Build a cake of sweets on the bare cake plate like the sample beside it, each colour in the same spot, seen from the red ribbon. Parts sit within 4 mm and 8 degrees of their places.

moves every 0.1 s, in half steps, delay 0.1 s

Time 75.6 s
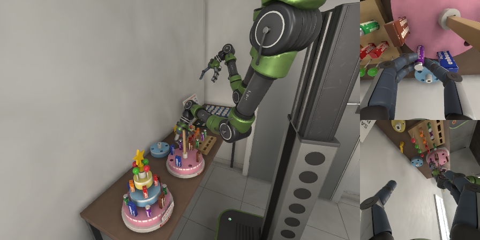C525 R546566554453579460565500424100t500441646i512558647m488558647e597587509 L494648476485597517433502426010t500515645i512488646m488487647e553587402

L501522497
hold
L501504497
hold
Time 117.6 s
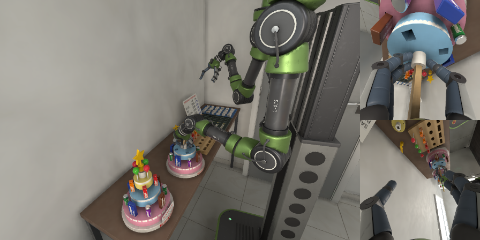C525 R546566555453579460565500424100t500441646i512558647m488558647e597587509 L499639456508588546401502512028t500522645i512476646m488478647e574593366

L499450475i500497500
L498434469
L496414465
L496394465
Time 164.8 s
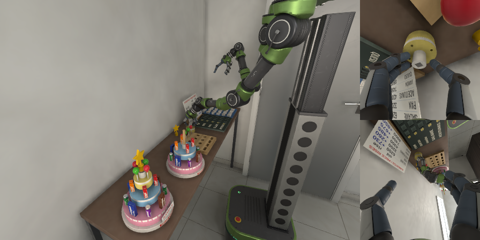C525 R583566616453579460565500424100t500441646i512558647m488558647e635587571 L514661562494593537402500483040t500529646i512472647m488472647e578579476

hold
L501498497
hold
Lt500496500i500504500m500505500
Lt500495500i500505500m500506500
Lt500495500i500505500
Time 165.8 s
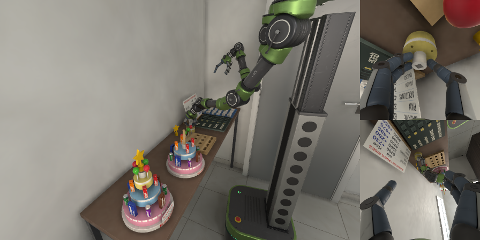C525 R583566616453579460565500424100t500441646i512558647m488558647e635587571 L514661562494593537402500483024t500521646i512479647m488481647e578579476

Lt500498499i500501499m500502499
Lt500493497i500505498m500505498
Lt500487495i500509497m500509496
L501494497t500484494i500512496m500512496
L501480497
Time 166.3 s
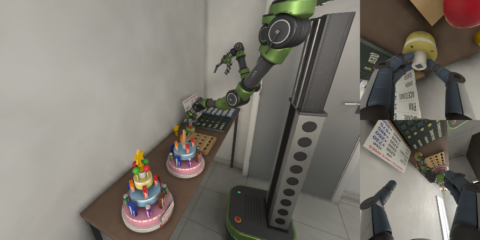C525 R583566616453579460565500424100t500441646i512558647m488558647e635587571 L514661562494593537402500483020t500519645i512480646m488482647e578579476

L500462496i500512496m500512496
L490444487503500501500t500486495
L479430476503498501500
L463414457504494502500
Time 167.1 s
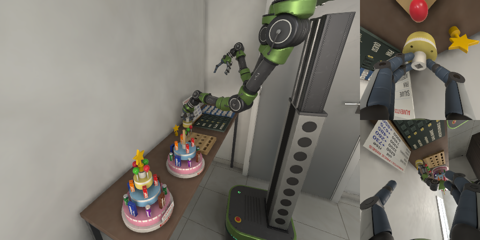C525 R583566616453579460565500424100t500441646i512558647m488558647e635587571 L506641553491592538402500478020t500519645i512480646m488482647e581585465

L470412376502492499500
L481422367500492500500
L487430361499492498500
L492434358499490498500
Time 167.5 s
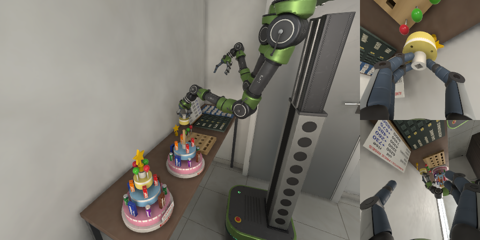C525 R583566616453579460565500424100t500441646i512558647m488558647e635587571 L501627534489592539404500474020t500519645i512480646m488482647e584589454

L494436357499490498500
L496438356499490498500
L497438358497492499500
L499438357497492499500
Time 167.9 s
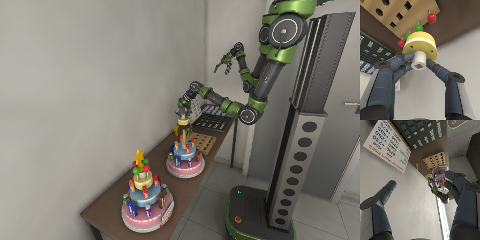C525 R583566616453579460565500424100t500441646i512558647m488558647e635587571 L500617512488592538405501469020t500519645i512480646m488482647e589592445

L500438356497492499500
L500438356497490499500
L503438356497490499500
L503440356497490499500
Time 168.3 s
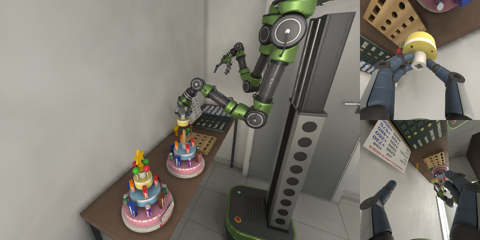C525 R583566616453579460565500424100t500441646i512558647m488558647e635587571 L499607487487592536407501464020t500519645i512480646m488482647e593593439

L504440358500490500500
L503442363500490500500
L504448374498492501500
L504460397498492501500
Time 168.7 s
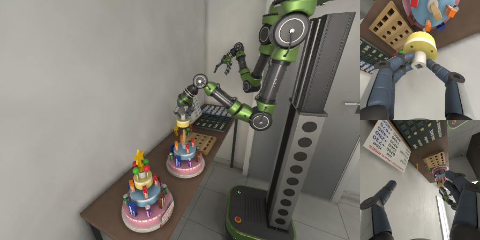C525 R583566616453579460565500424100t500441646i512558647m488558647e635587571 L500599468485592536409501459020t500519645i512480646m488482647e595593436

L505478423
L505502450
L504520472
L503522486
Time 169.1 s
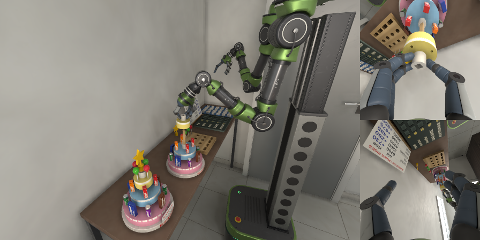C525 R583566616453579460565500424100t500441646i512558647m488558647e635587571 L500596456484592535410500457020t500519645i512480646m488482647e596593435

hold
hold
hold
hold
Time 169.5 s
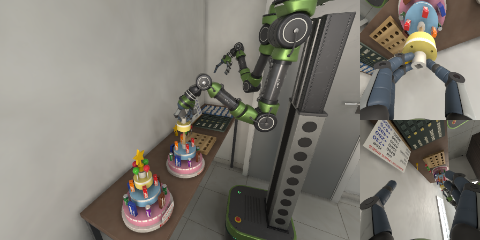C525 R583566616453579460565500424100t500441646i512558647m488558647e635587571 L500598455484593534410500457020t500519645i512480646m488482647e597593434

L500504500498500497500
L500508500
L499512498498500497500
L501516497
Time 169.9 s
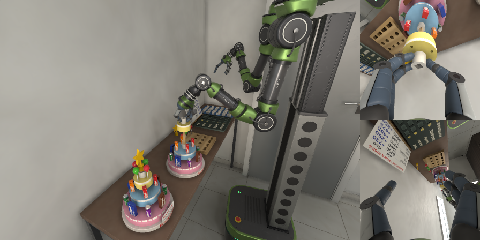C525 R583566616453579460565500424100t500441646i512558647m488558647e635587571 L500600456485593533410501457020t500519645i512480646m488482647e597593434

L501518497
L502522499
L502532499
L502546499
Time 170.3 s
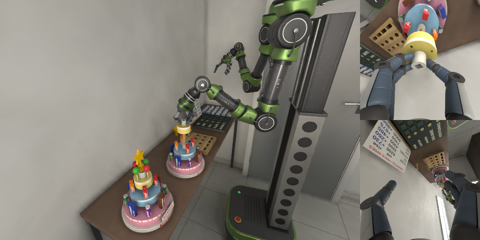C525 R583566616453579460565500424100t500441646i512558647m488558647e635587571 L500603456486593533410501457020t500519645i512480646m488482647e598593434

L501566497
L502582496
L502586496
L503580498
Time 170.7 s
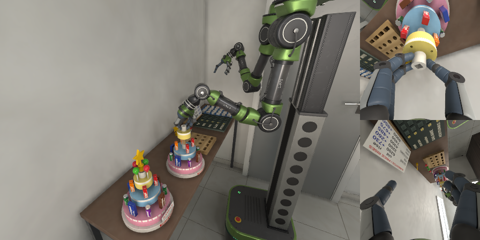C525 R583566616453579460565500424100t500441646i512558647m488558647e635587571 L500616456486593533410502457020t500519645i512480646m488482647e603594434

L502564499
L502548499
hold
L501514497t500487495m500513495
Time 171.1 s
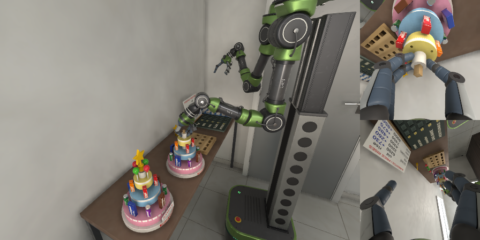C525 R583566616453579460565500424100t500441646i512558647m488558647e635587571 L500623456486593533410502457020t500519645i512480646m488482647e606594433

hold
hold
hold
R497504495494500506500 Lt500493498i500506498m500506498
R492510491486500511500 Lt500499500i500500501m500500501
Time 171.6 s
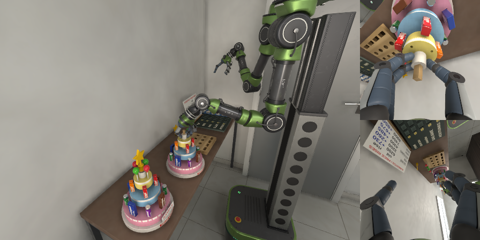C525 R583566616453579460565500424100t500441646i512558647m488558647e635587570 L500623456486593533410501457020t500519645i512481646m488482646e607594433

R487518487475500517500 Lt500502500i500498500m500499500
R484524481468500524500 Lt500503500i500497500m500497500
R481530479461500528500 Lt500504499i500496499m500497499
R481530479458502532500 Lt500506500i500494500m500492500
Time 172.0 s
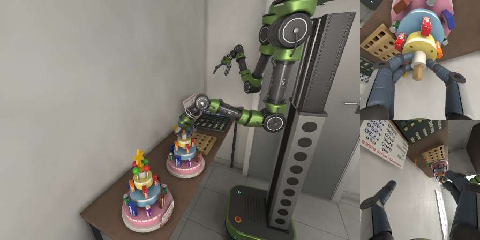C525 R581569614447568450565496424100t500441646i512558647m488558647e636589566 L500623456486593533410501457025t500521645i512478647m488480647e607594433

R482528478458502532500 Li500496500m500493500
R483524480458504532500 L502498499t500504501m500495500
R485524479457504533500 Li500499500
R485522479456504531500
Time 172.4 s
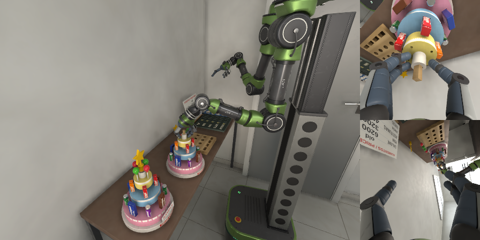C525 R578573611436546438566490425100t500441646i512558647m488558647e639591559 L500624456485593533410501457036t500527645i512474646m488473647e607594433

R487524478456504531500 Lt500501500
R487522478456504531500
R488522479456504531500
R488524479456504531500
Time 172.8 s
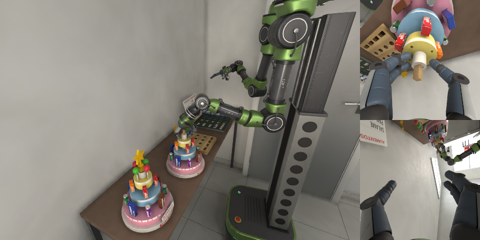C525 R575576608430518431567483427100t500441646i512558647m488558647e640592552 L500623456485593533410501457038t500528646i512473646m488473647e607594433

R488524479457506530500
R488524477457506530500
R487524475457504530500
R487524475455504529500
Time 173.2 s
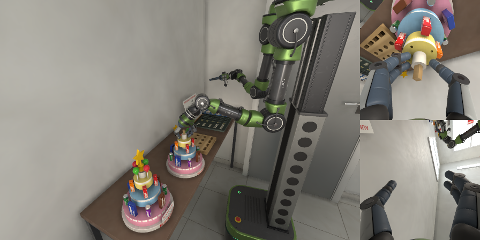C525 R573579605427490432568477430100t500441646i512558647m488558647e641593545 L500623456485593533410501457038t500528646i512473646m488473647e607594433

R486526473455504529500
R486528473455504529500
R486528473455504529500
R486528473455502529500
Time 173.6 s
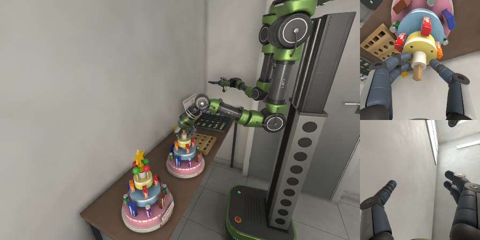C525 R570582601430463439571472436100t500441646i512558647m488558647e642594539 L500623456485593533410501457038t500528646i512473646m488473647e607594433

R486526473454502528500
R486526473454502528500
R486526473453502526500
R488528472454502525500
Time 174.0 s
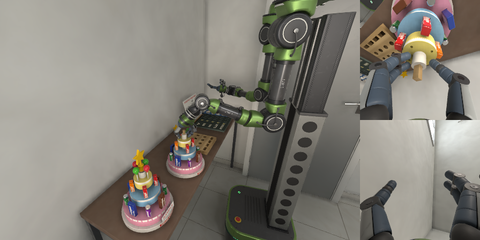C525 R568586597438436454576467443100t500441646i512558647m488558647e644594534 L500623456485593533410501457038t500528646i512473646m488473647e607594433

R489528474454500525500
R489526474454500525500
R490526476452500524500
R490524476450500522500
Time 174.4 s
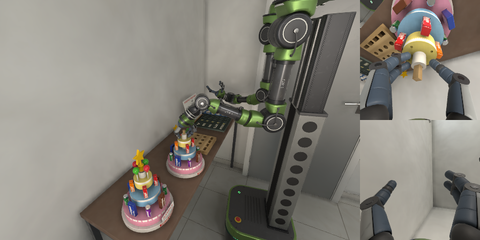C525 R566590594447421470580465451100t500441646i512558647m488558647e646593531 L500623455485593533410501457038t500528646i512473646m488473647e607594433

R491524477450498522500
R493524476450498522500
R494524478452496521500
R494524478452496521500
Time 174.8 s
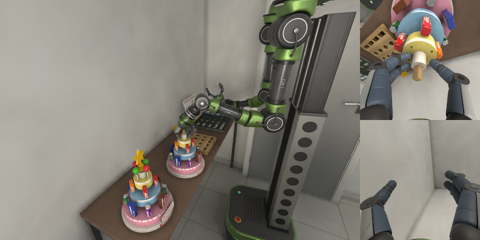C525 R564594590459409495585463463100t500441646i512558647m488558647e649593529 L500623455485593533410501457038t500528646i512473646m488473647e607594433

R495522480452496521500
R495522480451494520500
R495522480449494521500
R496522481449494521500
